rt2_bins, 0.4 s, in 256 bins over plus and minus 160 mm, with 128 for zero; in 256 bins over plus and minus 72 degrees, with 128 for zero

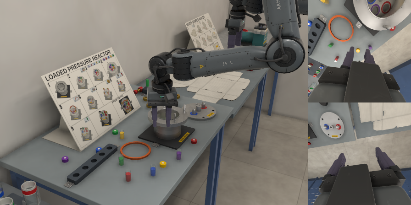R 200 -270 1100, 0 0 -100, 0 -100 0, 94. L 284 274 953, 0 0 -100, -86 -51 0, 34. Base. Camera -163 1182 1510, 42 -80 -43, -88 -47 1

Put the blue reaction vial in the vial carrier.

0 128 128 128 128 128 128 0 105 201 100 128 128 165 162 128 128 128
